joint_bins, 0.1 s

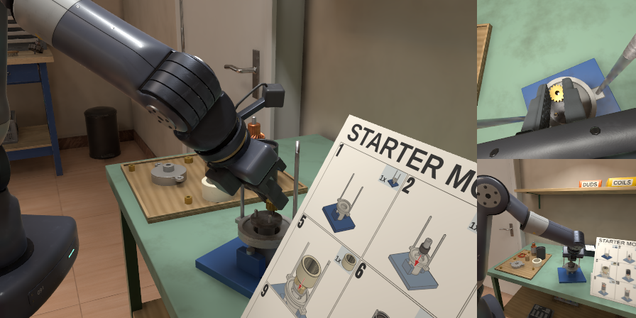R joints 22 29 86 45 57 91, 572 -66 116, 46 45 -77, 70 -71 0, 18. Torso joints 423. Camera 577 -656 394, -9 93 -35, 100 9 -1

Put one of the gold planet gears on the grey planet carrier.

128 129 129 129 127 127 0 128
